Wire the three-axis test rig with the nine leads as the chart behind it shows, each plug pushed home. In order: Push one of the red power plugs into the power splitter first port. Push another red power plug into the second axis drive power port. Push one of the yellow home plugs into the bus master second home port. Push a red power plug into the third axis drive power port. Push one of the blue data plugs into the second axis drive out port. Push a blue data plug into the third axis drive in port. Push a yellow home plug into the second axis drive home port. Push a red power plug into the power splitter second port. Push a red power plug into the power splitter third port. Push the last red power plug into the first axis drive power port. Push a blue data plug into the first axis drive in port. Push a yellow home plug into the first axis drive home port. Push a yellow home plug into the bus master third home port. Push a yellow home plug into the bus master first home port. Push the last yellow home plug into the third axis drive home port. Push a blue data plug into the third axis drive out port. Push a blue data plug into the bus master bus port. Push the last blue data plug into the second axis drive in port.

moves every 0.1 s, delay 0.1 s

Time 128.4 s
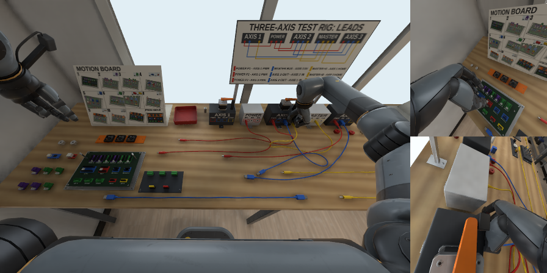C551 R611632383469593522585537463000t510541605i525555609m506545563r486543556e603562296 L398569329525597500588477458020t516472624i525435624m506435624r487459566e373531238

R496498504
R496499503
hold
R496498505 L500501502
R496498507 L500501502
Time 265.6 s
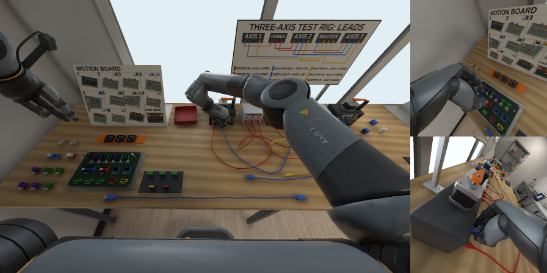C551 R516628378506600503600495492008t512535623i525559625m506560626r486543556e542551317 L398569329525597499588477458020t516472624i525435624m506435624r487459566e373530238

L499502502
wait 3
L500501503
hold
hold
R498499499
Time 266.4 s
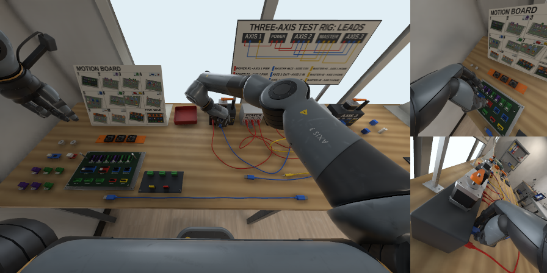C551 R516628378506600503599495491008t512535623i525559625m506560626r486543556e542551317 L398570329525597499588477458020t516472624i525435624m506435624r487459566e373531238

R497498490
R498498479
R500496471t505522492i499487495m500486493
R501491466
R501488464t505524491i499486495m500485493 L501499499
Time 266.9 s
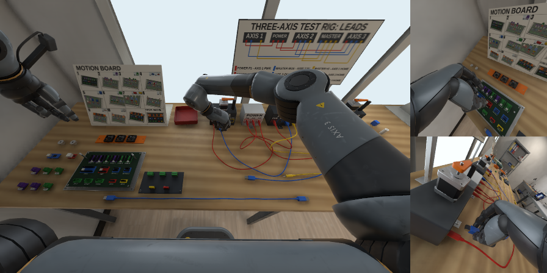C551 R516626366505600504600495492008t514534624i525559625m506558626r486543556e551545317 L398570329525597499588477458020t516472624i525435624m506435624r487459566e373530237

R500490464t505527489i499485494m500484492 L501500501
R499493467t505528489
R499494478
R498496490498501499500i499485494 L499499499
R498498496t505525491i499486495m500486493
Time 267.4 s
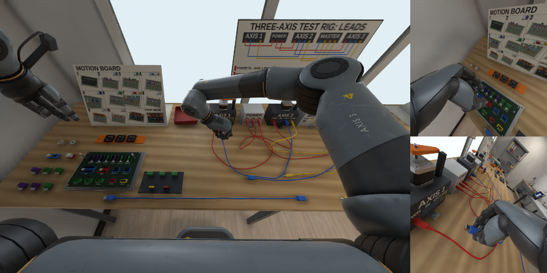C551 R515622353506600504600495492008t514534624i525559625m506558626r486543556e557540317 L398570329525597499588477458020t516472624i525435624m506435624r487459566e373530237

R499500499499501500500t504520493i499489496m500488494
hold
Rt504521493
hold
hold
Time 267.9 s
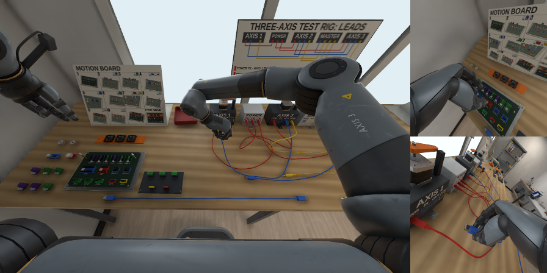C551 R515622352506600503599495491008t515534624i525559625m506558626r486543556e557540316 L398570329525597499588477458020t516472624i525435624m506435624r487459566e373530237

hold
B504500500
B516500500
R500500501 B528500500
B533500500
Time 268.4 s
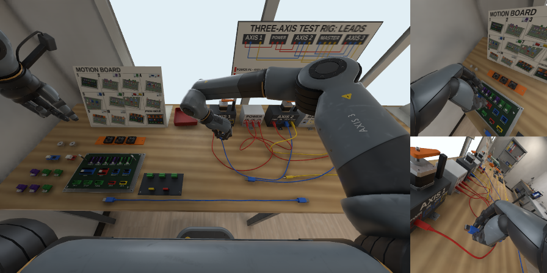C551 R515622353506600504599495491008t515534624i525559625m506557626r486543556e557541318 L398569329525597500588477458020t516472624i525435624m506435624r487459566e373531239

B525500500
B511500500
hold
hold
hold
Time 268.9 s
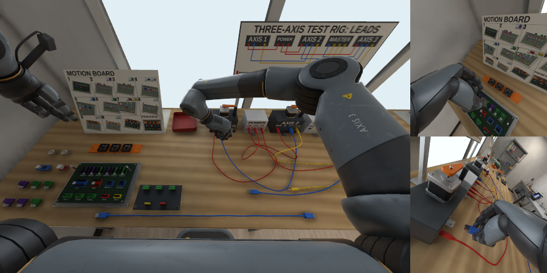C551 R515622352506600503599495491008t515534624i525559625m506557626r486543556e557540317 L398569328525597499588477458020t516472624i525435624m506435624r487459566e373531237

hold
hold
hold
hold
hold
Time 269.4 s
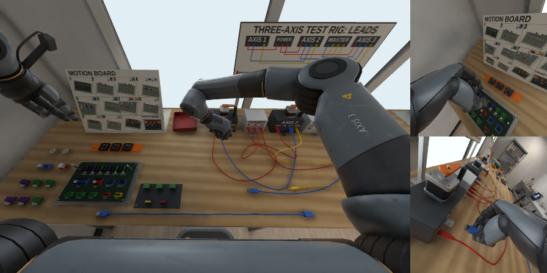C551 R515622352506600503599495491008t515534624i525559625m506557626r486543556e557540316 L398570328525597499588477458020t516472624i525435624m506435624r487459566e373530236

hold
R508503489
R516506480
R513504483
Rt504524491i499487495m500487493
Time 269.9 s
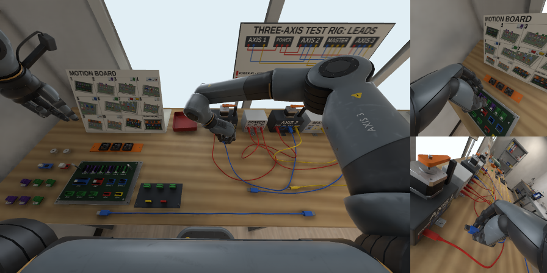C551 R519624346505600503599495491008t515534624i525559625m506557626r486543556e562539315 L398570329525597499588477458020t516472624i525435624m506435624r487459566e373530237

Rt504522492i499488496m500488494
Rt504521493
hold
R501500500
hold
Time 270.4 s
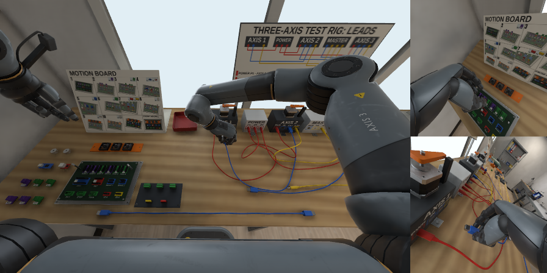C551 R519624346506600503599495491008t515533624i525559625m506557626r486543556e562540316 L398570329525597499588477458020t516472624i525435624m506435624r487459566e373530237

R502500500
hold
hold
hold
hold
R500507499
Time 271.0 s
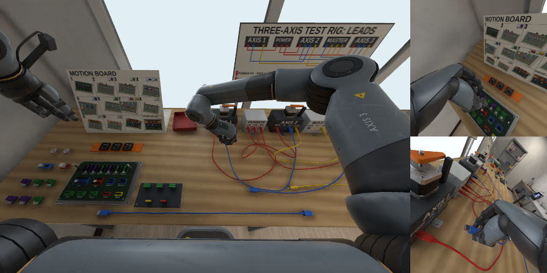C551 R520624346506600503599495491008t515533624i525559625m506557626r486543556e563540316 L398570329525597499588477458020t516472624i525435624m506435624r487459566e373530237

R500516500
R500523500
R500525500
R500520500
R500512500
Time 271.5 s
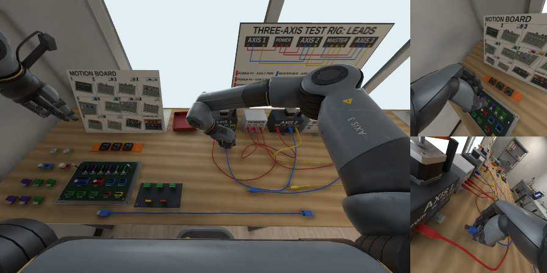C551 R520634346506600503599494491008t515533624i525559625m506557626r486543556e560546316 L398570329525597499588477458020t516472624i525435624m506435624r487459566e373530237

hold
R500501499
hold
hold
hold
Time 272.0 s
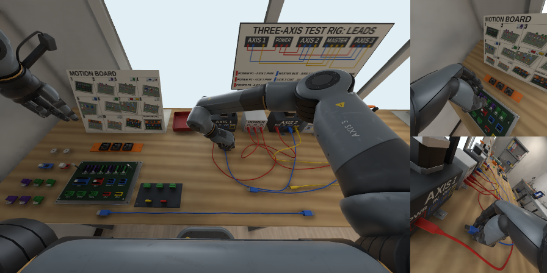C551 R520635346506600503599495491008t515533624i525559625m506557626r486543556e560547317 L398570329525597499588477458020t516472624i525435624m506435624r487459566e373530237

hold
hold
R500499500
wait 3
R500502500t503519493i499490496m500490495r500500501
R500503500t503508497i500498498m500498497r500499504
Rt502496499i501506499m500507499r500497507
Rt502492500i501509500m500511500r500499506
R500501500t501491500i501509500m500511500r500500506
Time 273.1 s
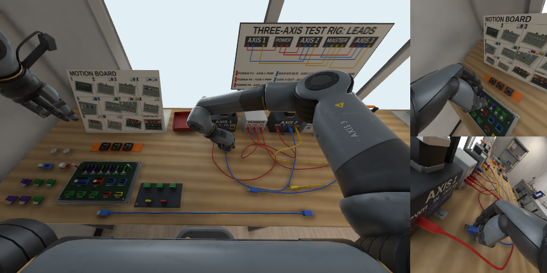C551 R520636346506600503599495491013t517532623i525562624m506560624r487541561e560547317 L398570329525597499588477458020t516472624i525435624m506435624r487459566e373530237

Ri501506500m500507500r500500505
Rt500497500i500502500m500502500r500499503
Ri500499500m500499500
Rt499498500i500499500m500499500
Rt499498501
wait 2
R500500503
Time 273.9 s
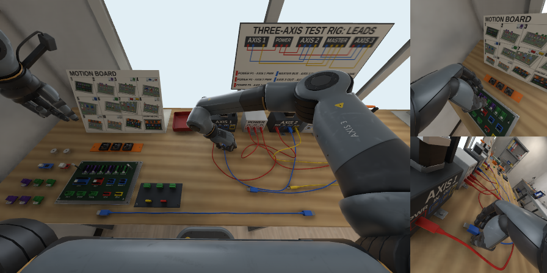C551 R520636346506600503599495491026t517526624i525568625m506568625r487540566e560547317 L398570329525597499588477458020t516472624i525435624m506435624r487459566e373530237

R500501505
R500501504
hold
Rt501499500
hold
Rt501503500i500498500m500497500
R500501501t501505500i500495500m500495500
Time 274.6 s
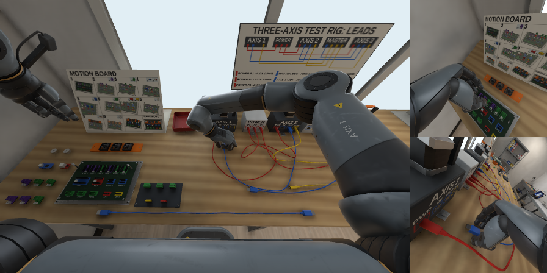C551 R519636348505600503599495491027t516525624i525568625m506568625r487540566e559547317 L398570329525597499588477458020t516472624i525435624m506435624r487459566e373530237

Rt501506500m500495500
Rt501506500i500495500m500495500
R501502501t501506500i500495500m500495500
Rt500506500i500495500m500495500
R501503500t501504500i500495500m500499500
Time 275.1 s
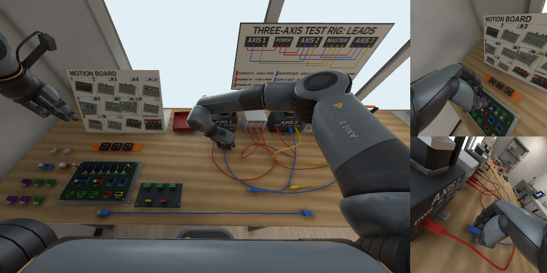C551 R519636348505600503599495491015t516530624i525561625m506561625r487540566e559547317 L398570329525597499588477458020t516472624i525435624m506435624r487459566e373530237

R501503500500500499500t501501499
Rt502512496i500496498m500495497r500500499
Rt502522492i499491496m500489495r500500497
Rt504530489i499488495m500487494
Rt503528490r500500497
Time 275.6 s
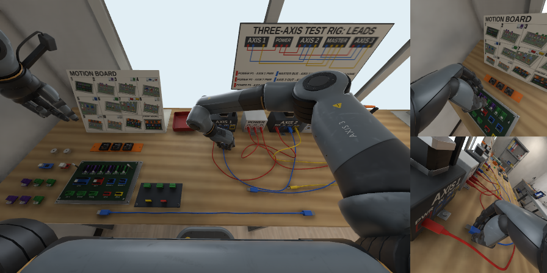C551 R519636348506600503599495491011t516532623i525559624m506560624r487540565e559547317 L398570329525597499588477458020t516472624i525435624m506435624r487459566e373530237

Rr500500497
Rt504528489i499487495m500487494
R502499500r500500497
R501495499
R498488495t504529488i499486495r500500497
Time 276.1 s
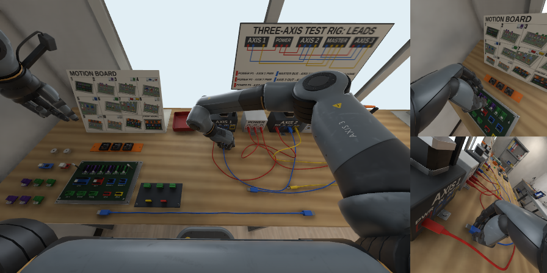C551 R520636348506600503599494491010t516533624i525559624m506560624r487540561e559547317 L398570329525597499588477458020t516472624i525435624m506435624r487459566e373530237

R495481489
R492475485
R491473483t504528488m500486494r500501499e501480498
R493478487e497479498
R496487491e497484498
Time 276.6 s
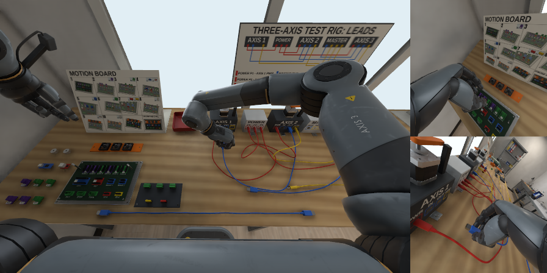C551 R516625342506600504599494491010t516533623i525559625m506560624r487541558e560538316 L398570329525597499588477458020t516472624i525435624m506435624r487459566e373530237

R498494496i499486494r500501499
hold
hold
hold
hold
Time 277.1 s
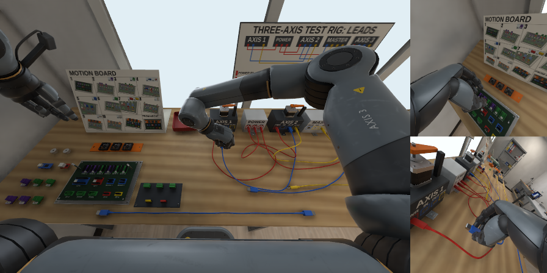C551 R515622340506600503599494491010t516533623i525559624m506560625r487542557e559536316 L398569329525597499588477458020t516472624i525435624m506435624r487459566e373530237

R500503514500499500500
R500507528500498500500
R500510537
R500510539501499500500
R501508535
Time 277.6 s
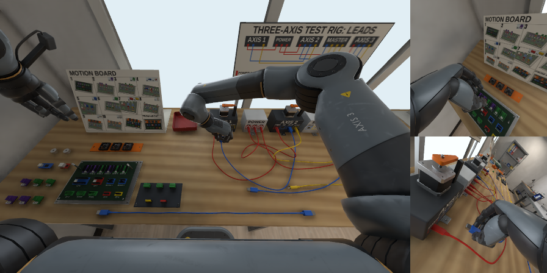C551 R515626354506600503600494493010t516533623i525559624m506560625r487542557e554540316 L398569329525597499588477458020t516472624i525435624m506435624r487459566e373530237

R501504530
R500501521
R500501514
R500501508
R501501506
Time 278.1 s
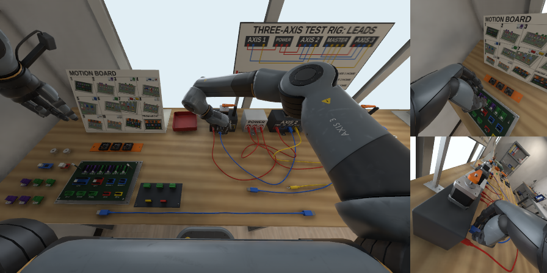C551 R515627365506600504600494493010t516533623i525559624m506560625r487542557e550543317 L398569329525597499588477458020t516472624i525435624m506435624r487459566e373530237

R500502504t503527489r500501499
R500503504
R500501504
R500499505m500485493
hold
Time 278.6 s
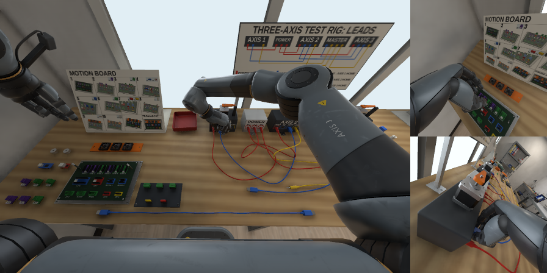C551 R516628366506600504600494493010t515533623i525559624m506560625r486543556e549545317 L398569329525597499588477458020t516472624i525435624m506435624r487459566e373530237

hold
hold
hold
R499499503501500500500t505532486i499483493m500483491
R499499504502500500500t506535483i498481492m500481490
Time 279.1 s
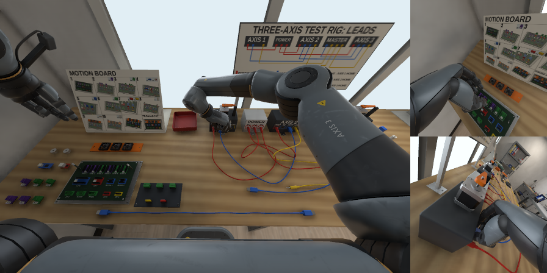C551 R515628367506600504600494493010t515534623i525559624m506560625r486543556e548545317 L398569329525597499588477458020t516472624i525435624m506435624r487459566e373530237

R499499505503500501500t506536483
R499500507504500501500
R499500508504500500500
R499500509503500500500
R499500510
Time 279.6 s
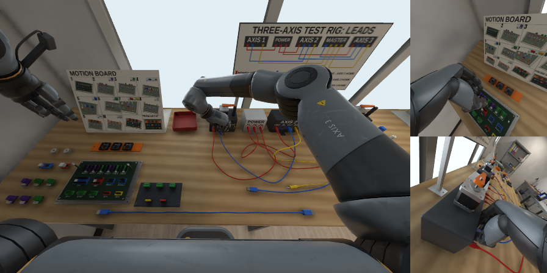C551 R515628369506599508600494492010t514534623i525559624m506560625r486543556e548545318 L398569329525597499588477458020t516472624i525435624m506435624r487459566e373530238

R499501511
R499501509t510536483
R499500509
R499501510t509537482
hold
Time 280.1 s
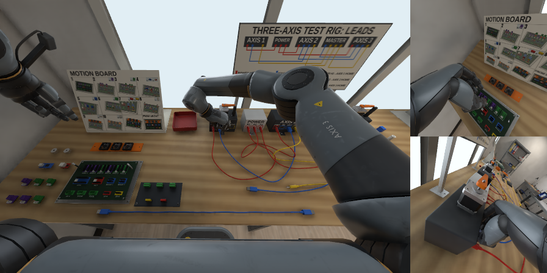C551 R515628370506599508600494492010t513534623i525559624m506561625r486543556e547545318 L398569329525597500588477458020t516472624i525435624m506435624r487459566e373530238

R499501510
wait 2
R499500507t504520493i499490497m500490496
R500500504t501500500i500499500m500499500
R500500502501499500500t500499500i500501500m500501500
R500499501t500498500i500501500m500501500
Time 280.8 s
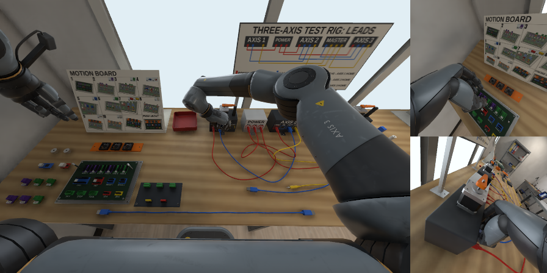C551 R515628369506599509600495492013t513532623i525561625m506562625r486543556e548544317 L398569329525597499588477458020t516472624i525435624m506435624r487459566e373530237

R500499500t500498500i500502500m500501500
Rt500498500i500502500m500502500
Rt500497499i500504499m500503499
Rt500498500 L501500501
R501500501t500498500m500501500
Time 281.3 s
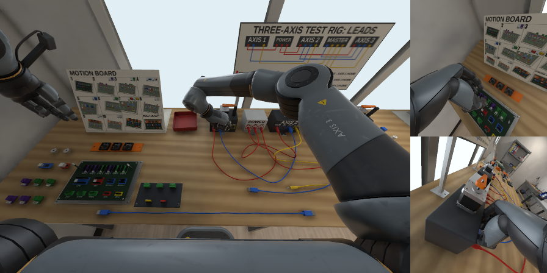C551 R516627369506599510600495492018t513530623i525564624m506566625r486543556e549544317 L398569329525597499588477458020t516472624i525435624m506435624r487459566e373530237

R501498501i500503500m500499500
R500489500t500498500 L500500500
R499478496t500499500
R498472482500497501500 L499500499
R498471468500494501500t501500500i500499500r500499502
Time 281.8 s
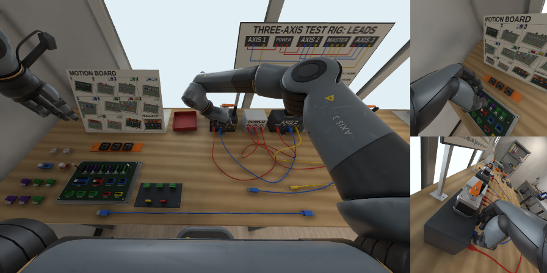C551 R515620366505599510600495494021t512529623i525567624m506565625r486543556e552538316 L398569329525597499588477458020t516472624i525435624m506435624r487459566e373530237

R499480461500492501500t503500500i500498500r500498506
R499490461500492501500r500497507
R500496470499494501500t503500501r500498507
R500498482499496500500r500500505
R500500491
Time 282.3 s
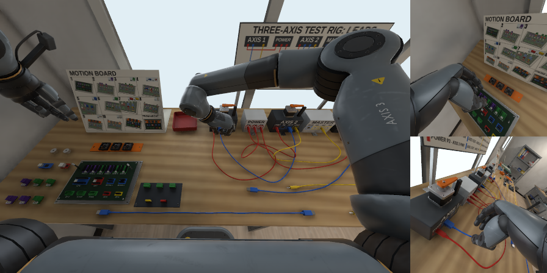C551 R514614350502599512600497507020t516528624i525565624m506565625r487540564e560529314 L398569329525597499588477458020t516472624i525435624m506435624r487459566e373530237

Rt501501500r500500502
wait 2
Rt500499500i500502501m500499500
Rt500490502i501512503m500492494
Rt500475502i503526503m500482478
Rt500464499i503534499m500480462
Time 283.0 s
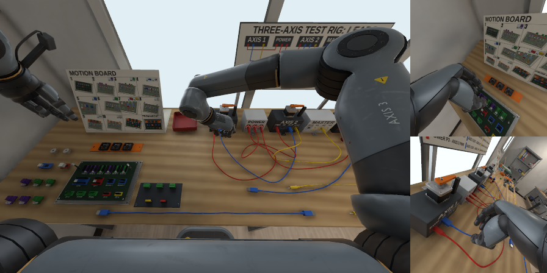C551 R514614349503599511600497507025t517524625i526572626m506560621r487540566e561529314 L398569329525597499588477458020t516472624i525435624m506435624r487459566e373530237

Rt500467496i503529496m500488459
Rm500499474
Rm500500487
Ri500502500
Rm500499498
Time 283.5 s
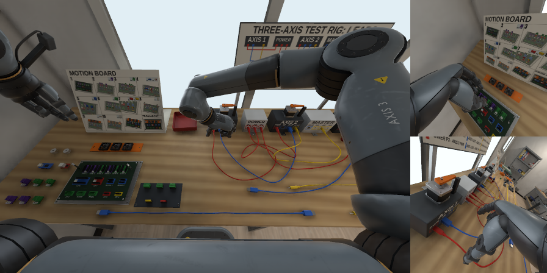C551 R514614349503599511600497507071t517488622i529605623m506545576r487540566e561529314 L398569329525597499588477458020t516472624i525435624m506435624r487459566e373530237

hold
R503500499500498500500t500511502i499490502
R510500496500494501500t500516501i498485501
R520501492501490502500t500518497i498485500
R530501488501484502500t500514491i499489494
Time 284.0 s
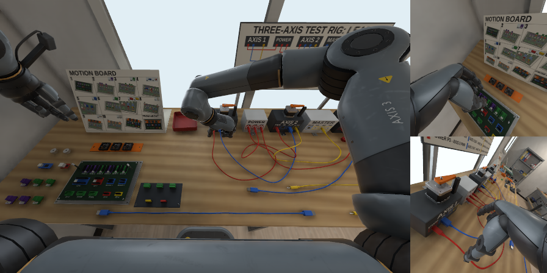C551 R517614347501599511599497513054t517499623i528594625m506544575r487540566e566527312 L398570329525597499588477458020t516472624i525435624m506435624r487459566e373530237

R538501485501479503500t500513485i499489487
R543502482501476503500t500511488i499489485
R546502480500475503500t500511492i499490489e557484463
R547502480500474503500t500510497i499490495e559487453
R547502480501474504500t500506499i499490499e561493441
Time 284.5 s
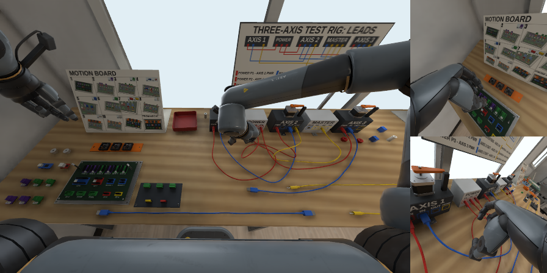C551 R538615339491599511585502552025t517518608i527576609m506544575r487540566e595520295 L398570329525597499588477458020t516472624i525435624m506435624r487459566e373530237

R547503480501474504500i500495500
R546503480500474503500i499495500
R545503481500475503500
R542502482501476504500t501501500
R539502483501477504500t500503500 L500500500
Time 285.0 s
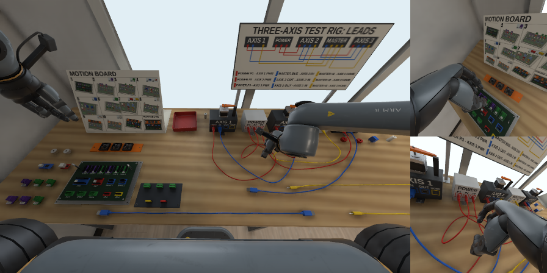C551 R562617328480598505551506586016t517523607i526566609m506544575r487540566e620528250 L397570329525597499588477458020t516472624i525435624m506435624r487459566e373530237

R539502483501477503500t500501500e499518424
R537502486501480503500t500504499i499495498m500500498r500500499e492502447
R534501489501483502500t500502500i500500501m500500499r500500501
R525501493501487502500t501504499i500496499r500500499
R517501496501492501500t500500501i500502501m500500501r500500501
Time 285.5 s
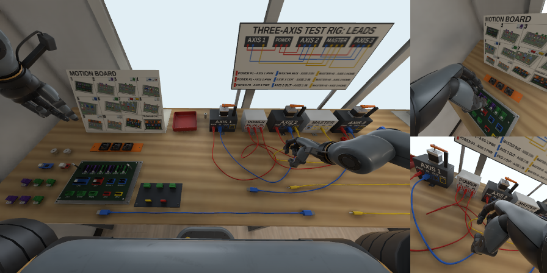C551 R581618320475597499516506599011t517527607i525564608m506544574r487540566e618531223 L398570329525597499588477458020t516472624i525435624m506435624r487459566e373530237

R509501498500496501500
Ri500503501
hold
hold
B499500497
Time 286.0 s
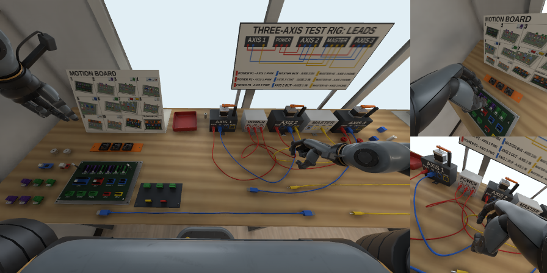C551 R584618319474596497511506599012t517527608i526566609m506544575r487540567e618531221 L398570329525597499588477458020t516472624i525435624m506435624r487459566e373530237

B494500486
B487500469
R501499497 L501499498 B482501458
R502499496501500500500 L502498497 B483501460
B489500476
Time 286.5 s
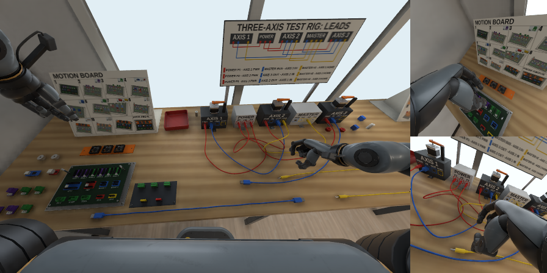C551 R584618319474597498511505599012t517527608i526566609m506544575r487540567e618531222 L398569329525597499588477458020t516472624i525435624m506435624r487459566e373530238

R499500502
L497503504
hold
R499500500
hold
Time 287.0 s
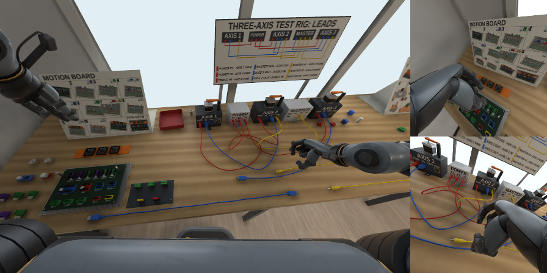C551 R584618319474597498511505599012t517527608i526566609m506544575r487540567e618531221 L398570328525597499588477458020t516472624i525435624m506435624r487459566e373530236

L501498498
hold
hold
hold
R500502499
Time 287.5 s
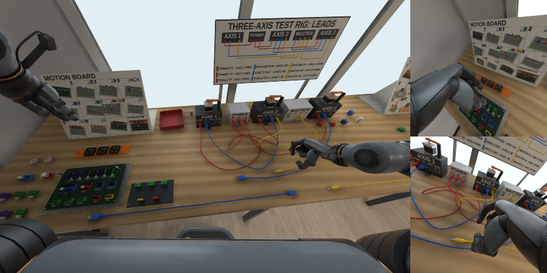C551 R584618319474597498511505599012t517527608i526566609m506544575r487540567e618531221 L398570328525597499588477458020t516472624i525435624m506435624r487459566e373530237

R501513499
R501524500
R500519500
hold
hold
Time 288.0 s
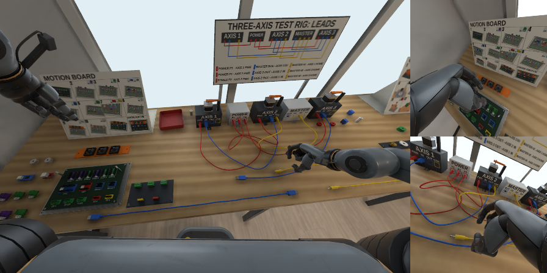C551 R584625319474597498511505599012t517527608i526566609m506544575r487540567e619531226 L398570328525597499588477458020t516472624i525435624m506435624r487459566e373530237

R500499499
hold
hold
hold
hold
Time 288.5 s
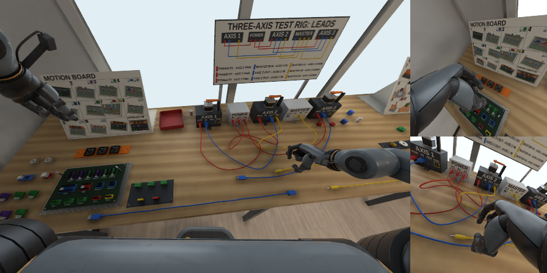C551 R584625319474597498511505599012t517527608i526566609m506544575r487540567e619531226 L398570328525597499588477458020t516472624i525435624m506435624r487459566e373530237

R496506499t500503500i500497500
R492513497500499500500t500503499i500497499
R489519496t501510496i499491496m500500498r500501498
R488521496500499500500t500503500i500497500m500499500r500501500
R489523496t501506498i500494498m500500499r500500499
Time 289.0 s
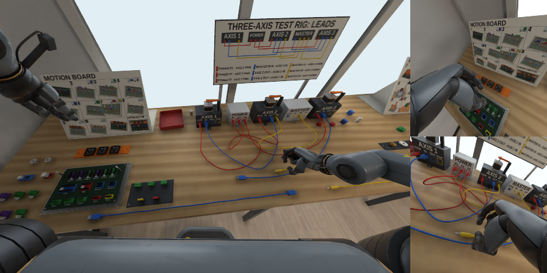C551 R580632318474597497509505599002t518534606i525559607m506544574r487541566e621530233 L398570329525597499588477458020t516472624i525435624m506435624r487459566e373530237

R490523497t499496502i500502502m500500501r500500501
R494516498t500499500i500498500
R498508500t499497502i500503502
R500503500t500499501
hold
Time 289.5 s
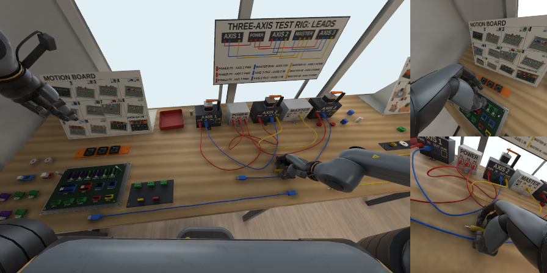C551 R577640317474596497509505599004t517532608i525560609m506544575r487541567e622531241 L398570328525597499588477458020t516472624i525435624m506435624r487459566e373530237

hold
hold
hold
R500500500t500496500i501505500
R500501499
R500502499
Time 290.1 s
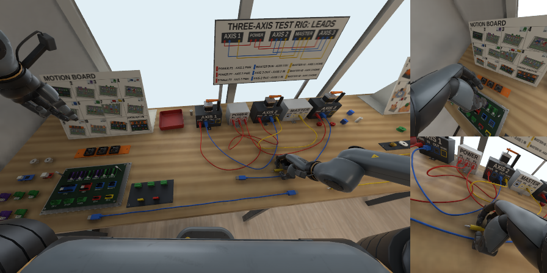C551 R577640317474597497509505599009t517529608i526564609m506544575r487541567e622531241 L398570329525597499588477458020t516472624i525435624m506435624r487459566e373530237

R500502500
R500503500
R500503500t500499500
R500503500
hold
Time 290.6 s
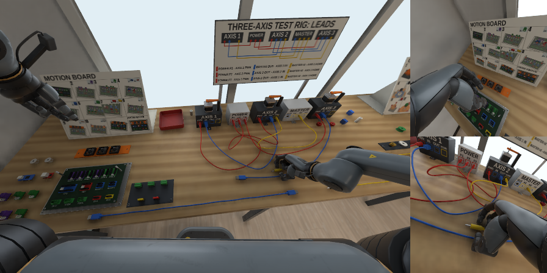C551 R577641317474597497509505599011t517528606i526566609m506544575r487541567e622531242 L398570329525597499588477458020t516472624i525435624m506435624r487459566e373530237

Rt500498502
hold
L500500500
hold
Rt501501502i500497500
R500502502499503500500t501504501i500495500 L500500501
R500502505500506500500
